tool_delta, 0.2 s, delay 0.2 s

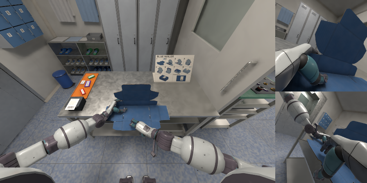R -11 722 264, -37 88 30, -68 -48 56, 80, tips 22 8 153, 30 108 155, 6 108 154. L -115 705 470, 88 40 27, 10 40 -91, 53, tips 25 -23 153, 30 -96 155, 5 -96 154. Base. Head 0 48. Camera 1533, 0 74 67, 100 0 0

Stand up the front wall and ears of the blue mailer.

R480526488501500500501t500500500i500499500m500500500 L487506507500497502503t493501500i500506499m500503500 B500500500 E500500
